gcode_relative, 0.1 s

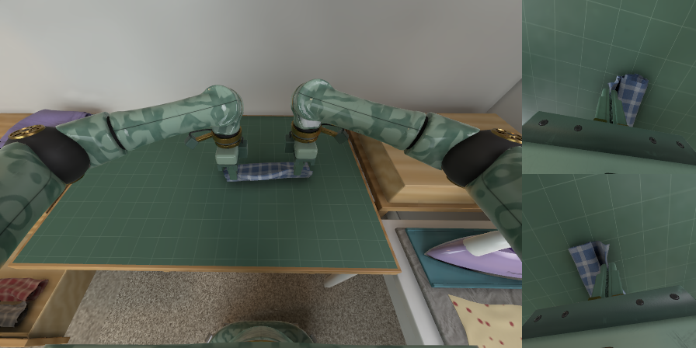R 533 -104 853, -7 0 -100, -100 1 7, 2. L 521 79 847, -7 0 -100, 100 -1 -7, 2. Base. Head 0 52. Camera 177 0 1284, 62 0 -78, 0 -100 0

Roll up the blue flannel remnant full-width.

T1 G91 G1 X7.2 Y0.1 Z0.7 A-0.1 B0.6 C0.0 S1.7
T2 G91 G1 X6.0 Y-0.1 Z1.3 A0.0 B0.6 C0.0 S1.2
